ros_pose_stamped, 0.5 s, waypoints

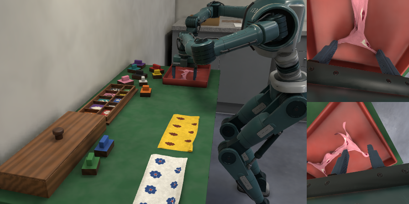R 412 -91 65, 0 1 -100, -41 -91 -1, 45. L 414 103 19, 0 -1 -100, -100 1 0, 92. Base. Camera 218 1477 490, 23 -89 -40, -97 -25 0
right_pose: {position: {x: 0.4121, y: -0.0910, z: 0.0654}, orientation: {x: -0.978, y: 0.207, z: 0.000, w: 0.006}}
right_gripper: {position: 0.0446}
left_pose: {position: {x: 0.4141, y: 0.1028, z: 0.0191}, orientation: {x: 0.703, y: -0.711, z: 0.005, w: 0.002}}
left_gripper: {position: 0.0925}
base: {forward: 0.0000, left: 0.0000, turn_left: 0.000}

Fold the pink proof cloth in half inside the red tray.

right_pose: {position: {x: 0.4147, y: -0.0781, z: 0.0617}, orientation: {x: -0.920, y: 0.391, z: 0.002, w: 0.005}}
right_gripper: {position: 0.0376}
left_pose: {position: {x: 0.4118, y: 0.1062, z: -0.0028}, orientation: {x: 0.703, y: -0.711, z: -0.005, w: 0.005}}
left_gripper: {position: 0.0938}
base: {forward: 0.0000, left: -0.0003, turn_left: 0.000}
